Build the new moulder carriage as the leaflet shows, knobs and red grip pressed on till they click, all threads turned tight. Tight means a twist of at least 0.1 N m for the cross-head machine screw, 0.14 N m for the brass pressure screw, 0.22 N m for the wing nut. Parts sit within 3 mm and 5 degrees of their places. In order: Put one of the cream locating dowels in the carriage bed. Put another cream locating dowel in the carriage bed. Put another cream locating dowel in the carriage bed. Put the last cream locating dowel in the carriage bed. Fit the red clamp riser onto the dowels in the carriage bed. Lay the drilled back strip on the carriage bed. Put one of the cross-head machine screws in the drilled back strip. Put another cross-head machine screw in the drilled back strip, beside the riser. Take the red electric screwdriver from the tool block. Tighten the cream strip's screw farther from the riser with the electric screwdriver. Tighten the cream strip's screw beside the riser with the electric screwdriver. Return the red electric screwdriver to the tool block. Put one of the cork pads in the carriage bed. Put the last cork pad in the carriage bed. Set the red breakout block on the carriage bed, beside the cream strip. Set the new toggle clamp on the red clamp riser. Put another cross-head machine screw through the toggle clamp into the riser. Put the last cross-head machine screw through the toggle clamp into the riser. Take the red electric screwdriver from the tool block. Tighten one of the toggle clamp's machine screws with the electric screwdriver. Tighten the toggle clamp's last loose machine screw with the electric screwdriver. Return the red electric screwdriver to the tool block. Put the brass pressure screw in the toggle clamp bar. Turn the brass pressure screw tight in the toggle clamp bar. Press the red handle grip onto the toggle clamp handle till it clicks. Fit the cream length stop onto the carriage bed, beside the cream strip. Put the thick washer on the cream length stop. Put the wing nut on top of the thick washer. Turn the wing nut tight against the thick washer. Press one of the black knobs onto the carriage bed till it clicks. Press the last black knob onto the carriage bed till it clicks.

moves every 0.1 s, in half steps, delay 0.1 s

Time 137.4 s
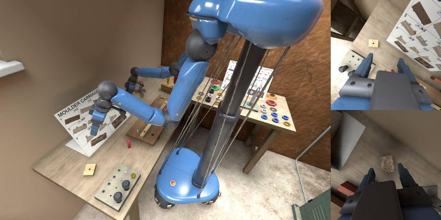C539 R436691524468594487462500593066e529616512 L430641384463593500500500600072e518630396

R498500501 L497502499
R498500501
hold
hold
hold
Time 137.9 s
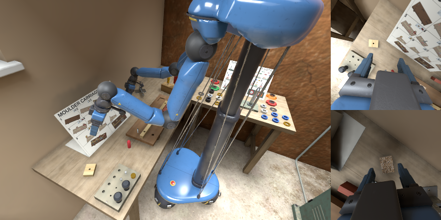C539 R436691524468594487463500593066e529615512 L430641384463593500500500600072e518630396

R488520499500498500500 L500500500
R479540497
R480542496503498501500
R485538496
R491526496500500500500
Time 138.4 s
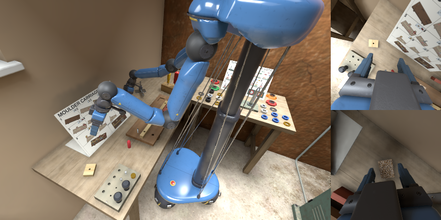C539 R432698524468594487461500592066e522609513 L430641384463593499500500600072e518630396

hold
R502502499
hold
R500498500500500500460
R500500500500500500460
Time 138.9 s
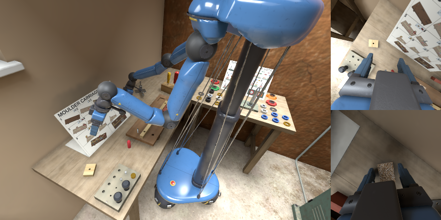C539 R431701523468594487461500592066e515602515 L430641384463593499500500600072e518630396

R500500500500500500460
hold
R503500501500500500460
R503500501500500500460
R500500500500500500490
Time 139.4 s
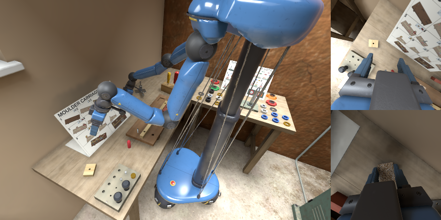C539 R431701523468594487461500592044e515602515 L430641384463593499500500600072e518630396

R500500500500500500490
R500500500500500500490
hold
hold
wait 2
R507488501500498500500
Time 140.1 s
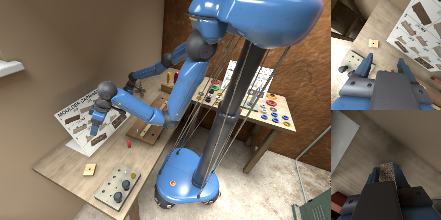C539 R431701523468594487461500592043e515602515 L430641384463593499500500600072e518630396

R516476501500494500500
R522472500502494499500
R535472498502490499500
R564476499501482497500
R589482500501474497500
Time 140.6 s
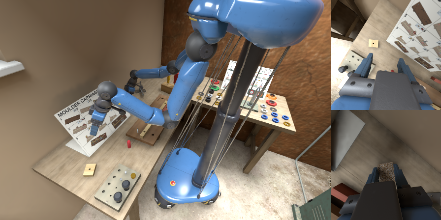C539 R436696523469594486456499590043e527614512 L430641384463593499500500600072e518630396

R604482502499468498500
R615480503499466498500
R622478502499464498500
R623478499499464498500
R621478500499464498500
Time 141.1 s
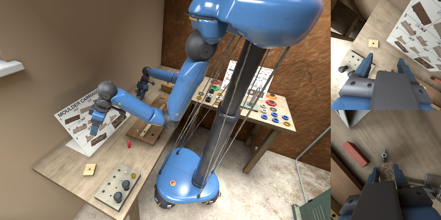C539 R465690524476595478432499573043e554628508 L430641384463593500500500600072e518630396

R619480501499462498500
R621482500498462501500
R621488500496464502500
R597504501497472499500
R563522500497482499500
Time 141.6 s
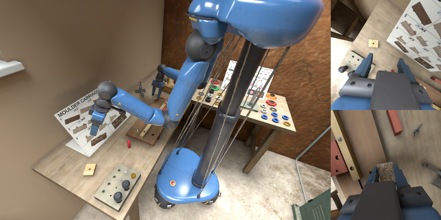C539 R499684524484594470411499546043e577633501 L430641384463593500500500600072e518630396

R530522501500490500500
R509510500500496500500
hold
hold
hold
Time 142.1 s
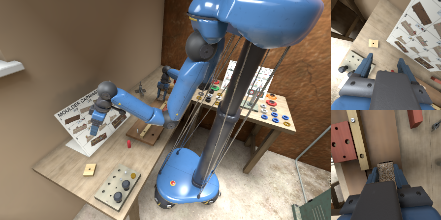C539 R507688524487594468408500538043e581633498 L430641384463593499500500600072e518630396

hold
hold
R503498501
hold
R500500500
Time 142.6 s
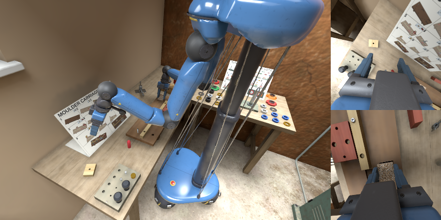C539 R507688524487594468408500538043e582633498 L430641384463593499500500600072e518630396

hold
hold
R497508499
R493518499
R496524500
R498524501
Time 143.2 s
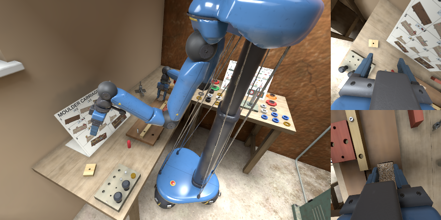C539 R507690524487594468407500538043e581633498 L430641384463593499500500600072e518630396

R500514500
R500504500
hold
hold
R499502498
R498502496
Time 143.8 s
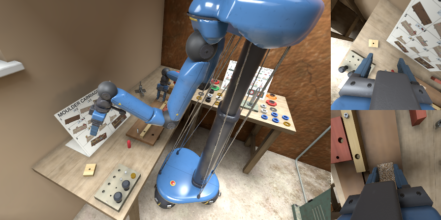C539 R506693524487594468408500538043e581633499 L430641384463593500500500600072e518630396

R501502497
hold
R502502499
R503502501
hold
R504502503
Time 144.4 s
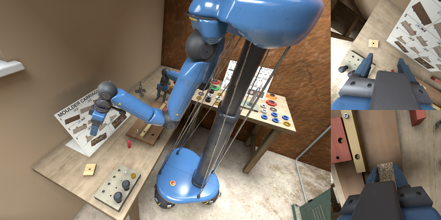C539 R506693524487594468408500538043e581633498 L430641384463593500500500600072e518630396

R502502504
hold
R499502503
hold
R498502501
hold
R497502499
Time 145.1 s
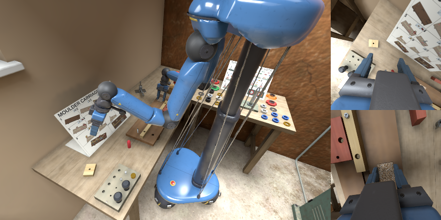C539 R507693524487594468408500538043e581633499 L430641384463593500500500600072e518630396

hold
R498502496
hold
R500502500
R501504502
hold
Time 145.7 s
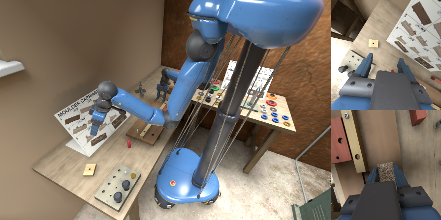C539 R506693524487594468408500538043e581633499 L430641384463593499500500600072e518630396

R501506502
hold
hold
R500506500500500500513
hold
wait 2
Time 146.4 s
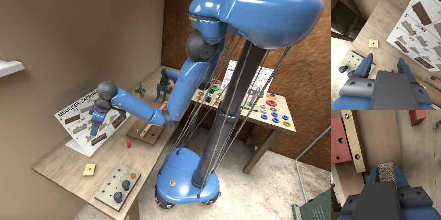C539 R506693524487594468408500538047e581633499 L430641384463593500500500600072e518630396

hold
hold
hold
hold
R504498498
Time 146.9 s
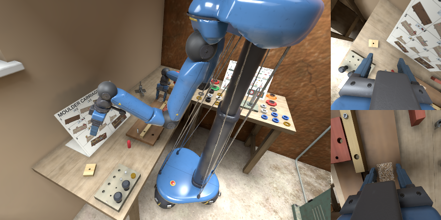C539 R506693524487594468408500538056e580633499 L430641384463593500500500600072e518630396

R497486495502500499490
R462474474510498497500
R425470453518496496500
R403480439521494494500
R395492432522494491500
